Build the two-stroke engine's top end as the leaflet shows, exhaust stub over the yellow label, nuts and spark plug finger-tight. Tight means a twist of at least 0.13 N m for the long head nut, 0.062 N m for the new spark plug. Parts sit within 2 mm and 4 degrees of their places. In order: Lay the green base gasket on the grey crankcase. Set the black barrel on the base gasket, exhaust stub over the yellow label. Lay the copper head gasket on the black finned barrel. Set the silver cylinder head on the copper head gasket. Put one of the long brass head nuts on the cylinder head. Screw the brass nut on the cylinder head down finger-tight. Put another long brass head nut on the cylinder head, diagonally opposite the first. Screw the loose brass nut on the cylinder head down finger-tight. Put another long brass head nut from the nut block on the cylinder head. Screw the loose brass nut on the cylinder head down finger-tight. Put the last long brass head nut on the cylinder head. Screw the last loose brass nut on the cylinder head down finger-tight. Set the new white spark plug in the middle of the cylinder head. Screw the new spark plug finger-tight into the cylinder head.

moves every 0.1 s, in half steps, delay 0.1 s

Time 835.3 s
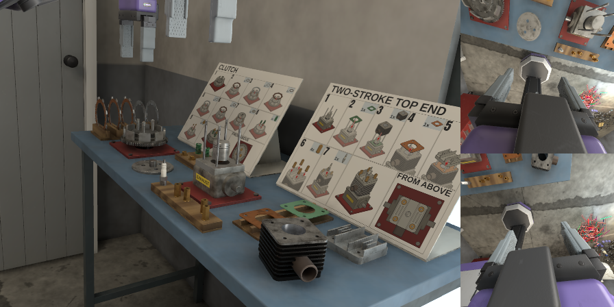C516 R489503399500600500560500420094e457486332 L448519504500600500560500420094e366445510

hold
B505500500
B518500500
B534500500
B547500500
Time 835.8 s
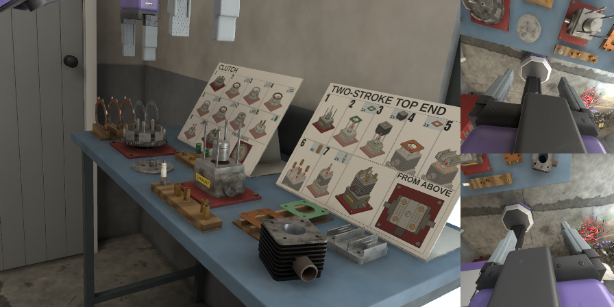C516 R491502401501600500561500420094e459486333 L450518506501600500560500420094e368445511

B553500501
B552500501
B543500501
B528500500
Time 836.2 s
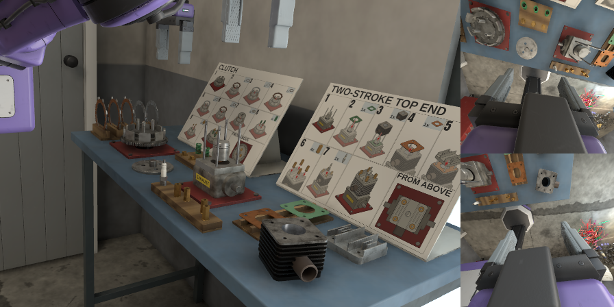C516 R510503415500600500561500420094e475486345 L469520521500600500560500420094e384445523

hold
hold
hold
hold
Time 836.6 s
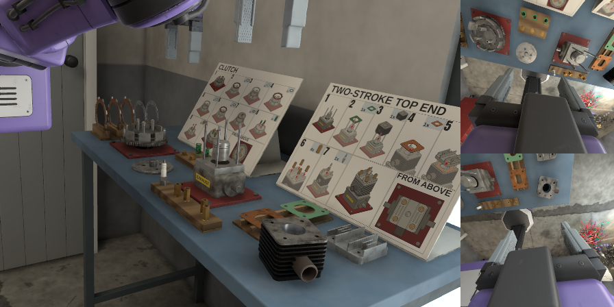C516 R512503417500600500561500420094e481486350 L471519523500600500560500420094e390445528

hold
R525540531500500500495 L478502536
R541576554500502500500 L447498567
R555606576 L418494592
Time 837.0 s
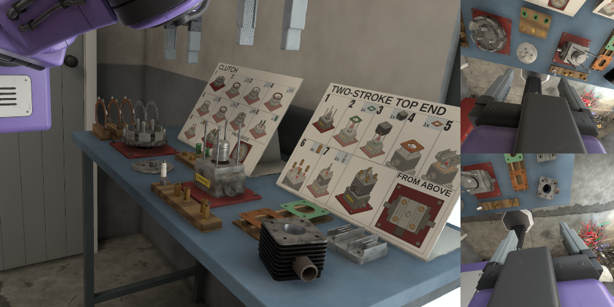C516 R514505419500600500560500420089e481486350 L470519525500600500560500420094e389445528

R559614589 L411496601e416496554
R563616593 L413500602e416502552
R565618593502502498500 L420502598e421508548
R567618589 L427502587e430510539
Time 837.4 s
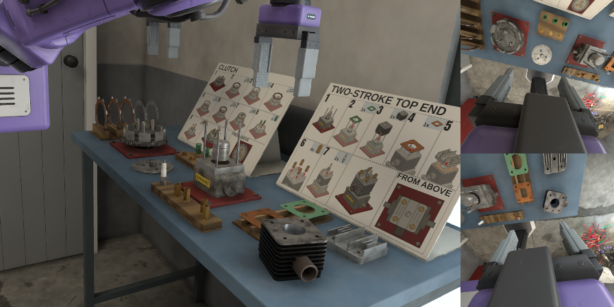C516 R523524433499600499560500420089e487484358 L456518541501600500560499420094e376444536

R565620587 L436502572e442510532
R564620585502502498500 L457502548
R564622585
R564624583e540528599 L493500509
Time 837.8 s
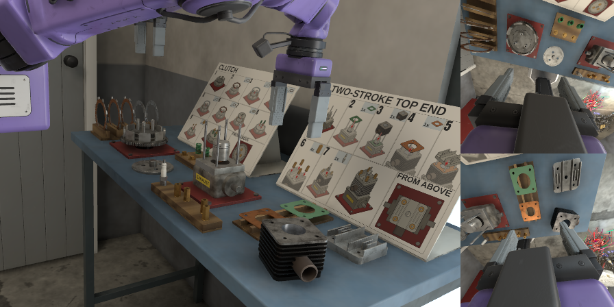C516 R534543447499600499559500419089e495483372 L446519552501600500560499420094e365445542

R564626579502502496500e536540600 L500500502
R557626570e530550596
R548624561e523552591
R534614546502502498500e515552572
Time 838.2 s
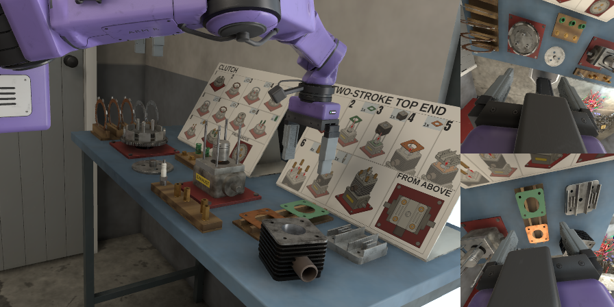C516 R544564460499600499558500418089e501488389 L446519553500600500560500420094e364445542

R523602530e509552551
R513578515
R506558505
R502532500
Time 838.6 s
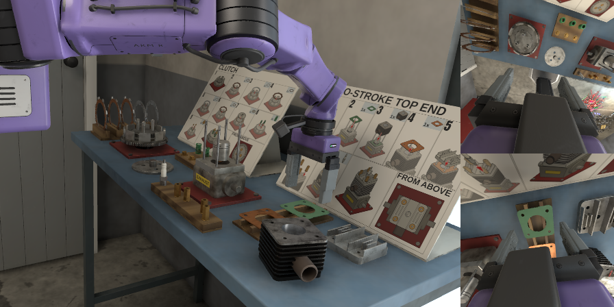C516 R548580465499600499557500418089e503496399 L446519553500600500560500420094e364445542

R500516500
hold
hold
hold
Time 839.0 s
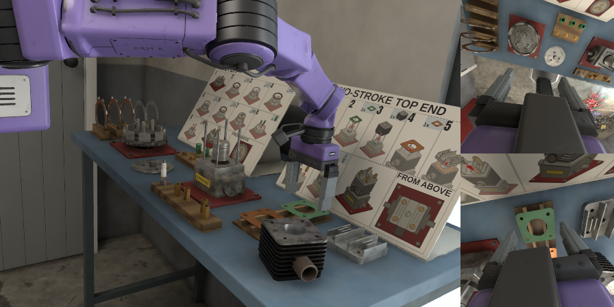C516 R548582465499600500557500418089e503498400 L446519553500600500560500420094e365445542

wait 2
R498520500
R498538500
R496540500
hold
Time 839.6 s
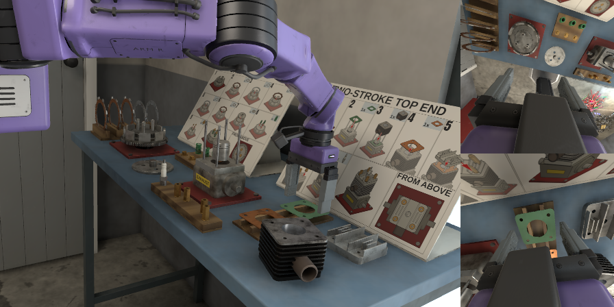C516 R548585465500600500557500418089e503499401 L446519553500600500560500420094e365445542

hold
hold
hold
hold
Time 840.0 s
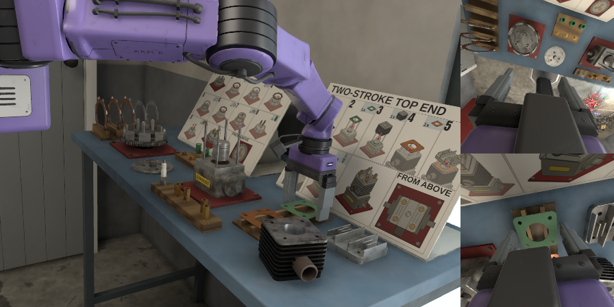C516 R547588465500600500557500418089e503500401 L446519553500600500560500420094e365445542

R502500500500500500477
hold
R500500500
hold
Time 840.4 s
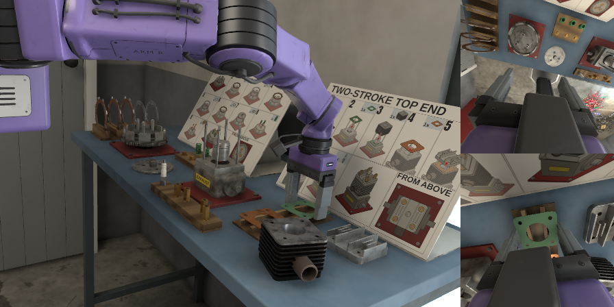C516 R548588465500600500557500418077e503500401 L446519553500600500560500420094e365445542

R498496500
R500476500
R498448502
R485406509e496456478
R466376517e494444475
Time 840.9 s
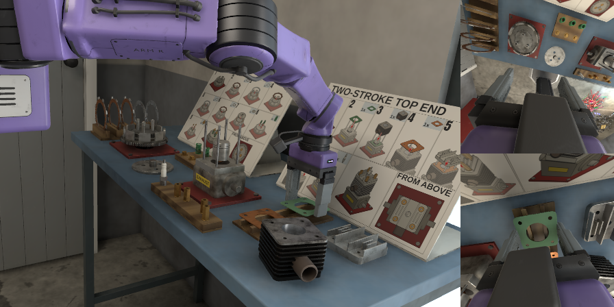C516 R547585465500600500557500418077e503499401 L446519553500600500560500420094e365445542

R443360528e490432477
R424358538e487430487
R411362547498502500500e484428496
R404368553e483432508
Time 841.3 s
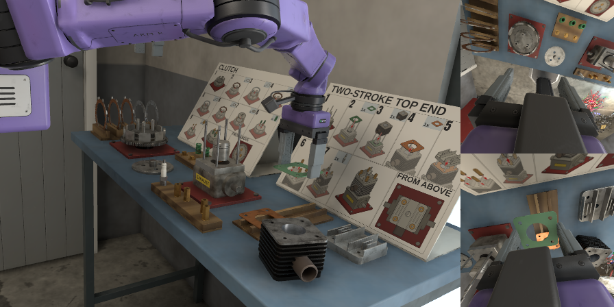C516 R540564469500600500557500418077e502489397 L446519552500600500560500420094e365445542

R395378560
R387392563
R378416568500500502500
R376444570e479454546
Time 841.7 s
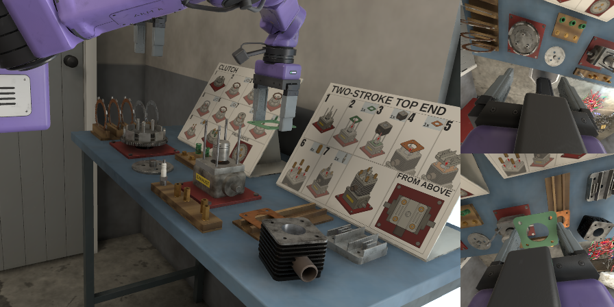C516 R524544478501600500556499417077e499477398 L446519553500600500560500420094e365445542

R389480561e485472547
R409510549e492490541
R438534532e499502532
R460546520e504512522
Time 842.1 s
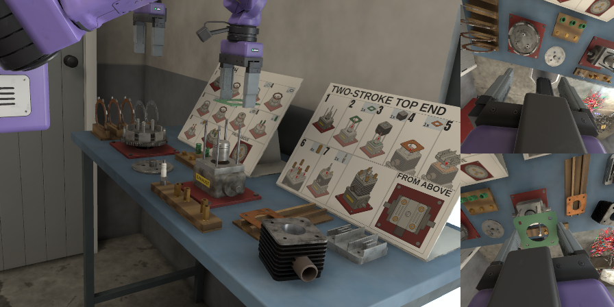C516 R505538488501600500556499417077e496471406 L446519553500600500560500420094e365445542

R479548510
R489544505
R496530502
hold
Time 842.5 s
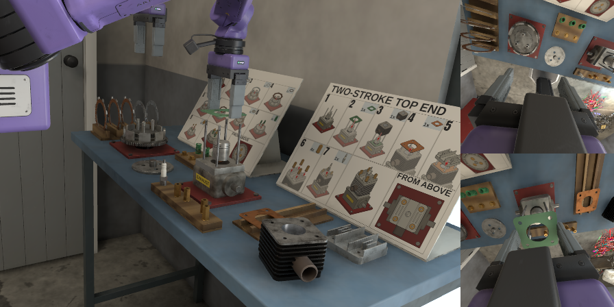C516 R500545491500600500556500417077e497473409 L446519553500600500560500420094e365445542

R500504500
hold
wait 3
R502502500500502500500
R502504500
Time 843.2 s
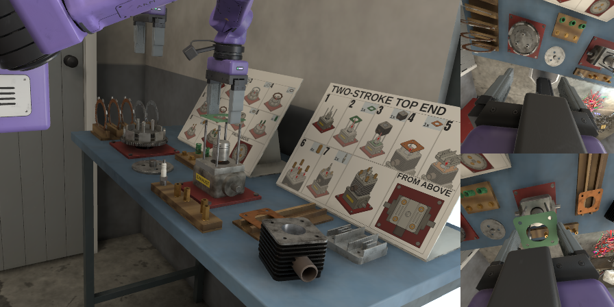C516 R500547491500600500556500417077e497474409 L446519553500600500560500420094e365445542

R502508500
R502510500
R502512500
R502512500
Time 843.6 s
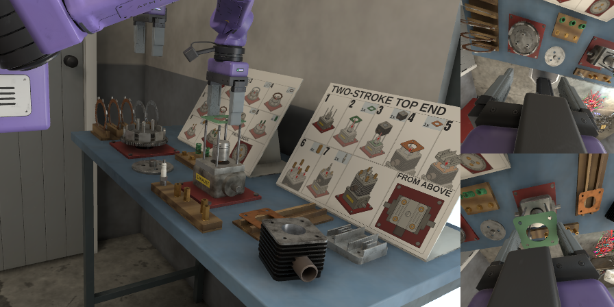C516 R500548491500600500555500417077e497474409 L446519553500600500560500420094e365445542

R500512500
R500510500
R500508500
hold
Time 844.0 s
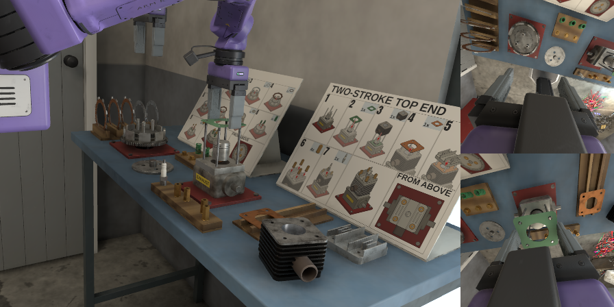C516 R501550491500600500555500417077e497475410 L446519553500600500560500420094e365445542

R500502500
hold
hold
R500528500
R500556500e509528507
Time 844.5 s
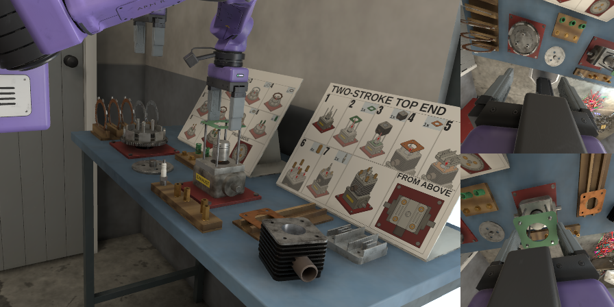C516 R501551491500600500556500417077e497475410 L446519553500600500560500420094e365445542

R498582500e513540511
R498586500e513542511
R498576500e509534511
R500562498e507530511
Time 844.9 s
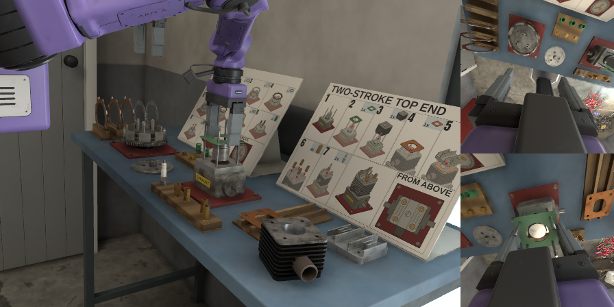C516 R500561491500600500555500417077e499480412 L446519553500600500560500420094e365445542

R500546500
R500534500
R500524500
R498522498
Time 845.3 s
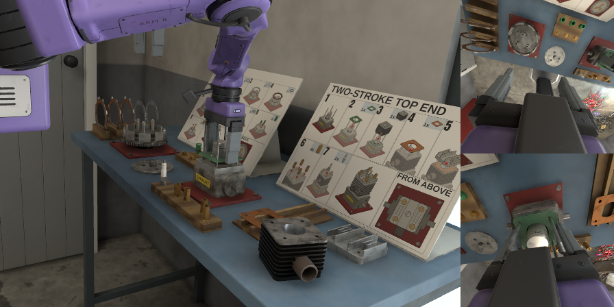C516 R501570491500600500555500417077e500484413 L446519553500600500560500420094e365445542

hold
hold
hold
hold
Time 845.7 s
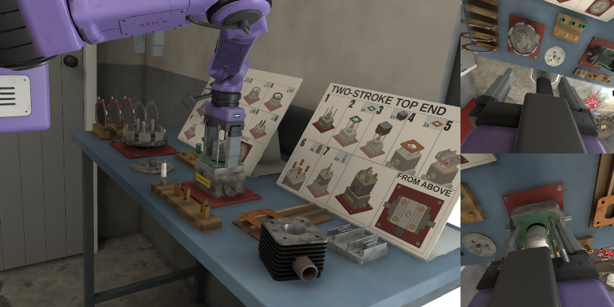C516 R500572491500600500555500417077e500485414 L446519553500600500560500420094e365445542

hold
R500500500
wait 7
R500500500500500500510
hold
hold
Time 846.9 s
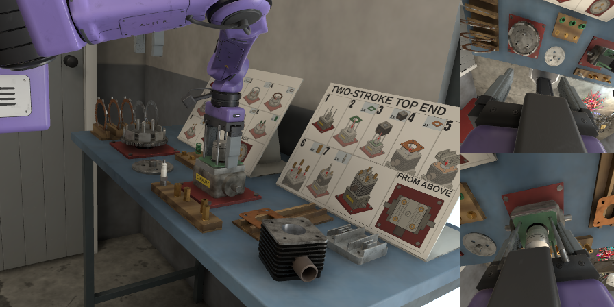C516 R500572491500600500555500417087e500485414 L446519553500600500560500420094e365445542

hold
R500488500
R500446500
R500400500500500500507e490454481
R500366500e485442474
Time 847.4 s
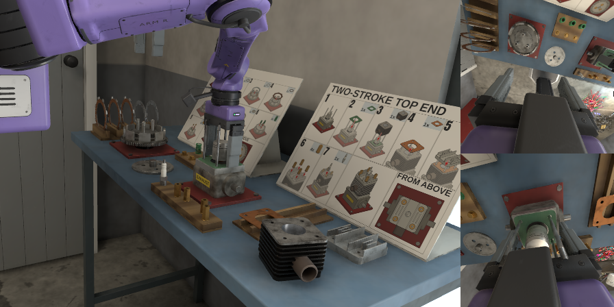C516 R501570491500600500555500417087e500484413 L446519553500600500560500420094e365445542

R500360496500498500500e483442474
R503380488500492500500e485454470
R511408473498482502500e492470463
R521434448498472502500e500488442
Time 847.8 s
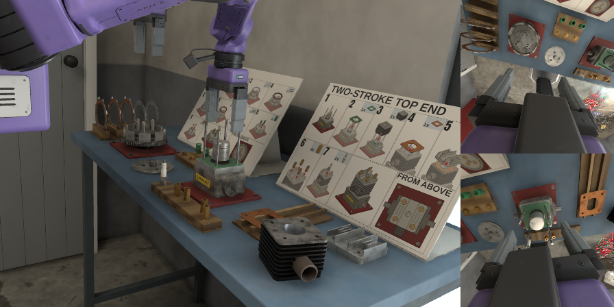C516 R501549491500600501556500417094e497475409 L446519553500600500560500420094e365446542

R534450419498462502500e502500418
R545466390500452500500e503516390
R554478369500446500500e499530373
R557494357500442500500e494544367
